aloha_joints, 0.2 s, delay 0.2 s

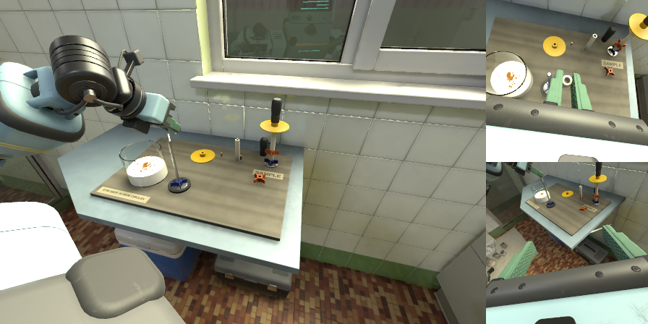R joints 90 25 -17 129 -93 85 2, 434 -57 288, 22 89 -39, 98 -22 5, 110. L joints 1 81 64 134 -111 91 51, 439 480 221, 67 24 -71, 34 -94 0, 15. Torso joints 294. Base. Camera 215 58 431, 62 54 -58, 66 -75 0
[0.020, 1.412, 1.124, 2.341, -1.943, 1.591, 0.895, 0.13, 1.563, 0.431, -0.300, 2.253, -1.625, 1.491, 0.034, 1.00, 0.294, 0.000, 0.000, 0.000]

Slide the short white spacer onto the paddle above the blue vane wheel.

[0.022, 1.398, 1.123, 2.331, -1.955, 1.584, 0.869, 0.12, 1.563, 0.431, -0.300, 2.253, -1.625, 1.491, 0.034, 1.00, 0.294, 0.000, 0.000, 0.000]
